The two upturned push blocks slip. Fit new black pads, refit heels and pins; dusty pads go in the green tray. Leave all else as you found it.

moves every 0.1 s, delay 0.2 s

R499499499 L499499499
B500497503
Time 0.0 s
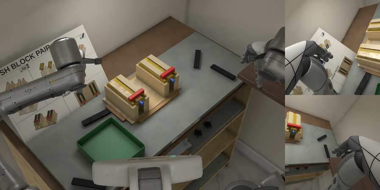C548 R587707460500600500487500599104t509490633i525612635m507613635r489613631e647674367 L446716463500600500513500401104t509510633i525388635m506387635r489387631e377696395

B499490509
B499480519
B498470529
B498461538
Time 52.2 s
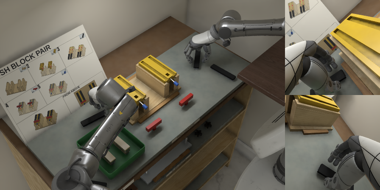C548 R557770544500600500401500517039t514523634i526578635m507578636r489544571e651693493 L460770473500600500557500418032t515473634i526426636m507425636r489457571e453726365

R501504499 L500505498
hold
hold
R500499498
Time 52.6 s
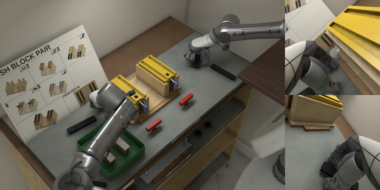C548 R557773544500600500402500518039t514523634i526578635m507578636r489544571e651694494 L459773473500600500557500418032t515473634i526426636m507425636r489457571e453729365

L500498499
L500491499
L500483498
L500479498
L500481498
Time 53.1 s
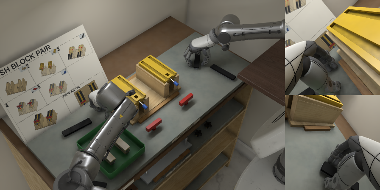C548 R557774544500600500402500518039t514523634i526578635m507578636r489544571e651694494 L459772474500600500557500418032t515473634i526426636m507425636r489457571e453728365

L500487499
hold
hold
hold
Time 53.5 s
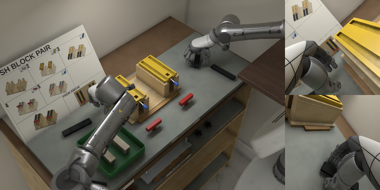C548 R557773544500600500402500518039t514523634i526578635m507578636r489544571e651694494 L459765473500600500557500418032t515473634i526426636m507425636r489457571e452725365

R500490499
R500482499
R500478498
R500481498
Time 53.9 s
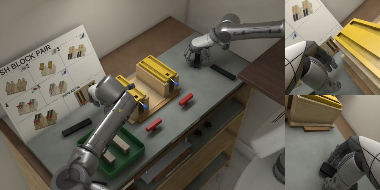C548 R557771544500600500402500518039t514523634i526578635m507578636r489544571e651694494 L459765474500600500557500418032t515473634i526426636m507425636r489457571e452725365

R500487498
hold
hold
hold
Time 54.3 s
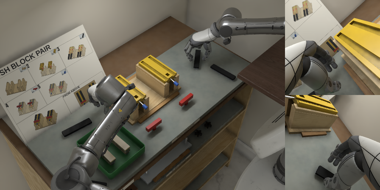C548 R557765544500600501402500518039t514523634i526578635m507578636r489544571e652691493 L459765473500600500557500418032t515473634i526426636m507425636r489457571e452725365

L495499495t500503500i500497500m500497500
L489499490
L480499484e492497485
L473499479e490497481
L469499477500499500500e489496476
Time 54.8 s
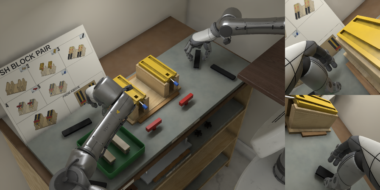C548 R557766544500600500402500518039t514523634i526578635m507578636r489544571e652691493 L457765472500600500557500418036t514475634i526424636m507423636r489457571e452725363

L471499478
L477499483
L485499488
L493499493
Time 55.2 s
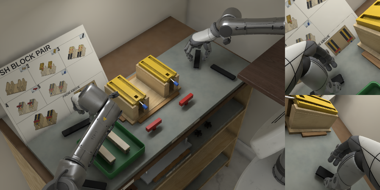C548 R557765544500600500402500518039t514523634i526578635m507578636r489544571e652692493 L445765463500600500558500418038t514476634i526423636m507422636r489457571e447723354

hold
hold
hold
R500503499 L501504499
R500508499 L501509499
